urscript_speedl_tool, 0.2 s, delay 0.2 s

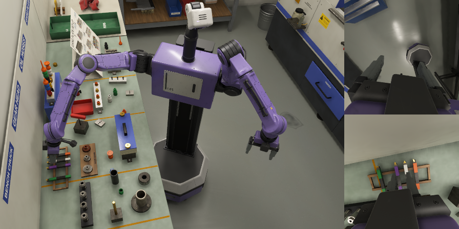R -504 1268 768, -25 97 -6, -22 0 97, 26. L 454 1105 723, 0 100 0, -96 0 28, 94. Base. Camera 1351, 4 76 64, 100 -6 0

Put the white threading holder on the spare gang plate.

speedl(in_tool([0.017, 0.018, 0.049, 0.00, 0.00, 0.00]), a=5) # right
rq_move(183) # right
speedl(in_tool([0.000, 0.000, 0.000, 0.00, 0.00, 0.00]), a=5) # left
rq_move(0) # left
set_base([0.000, 0.000, 0.00])
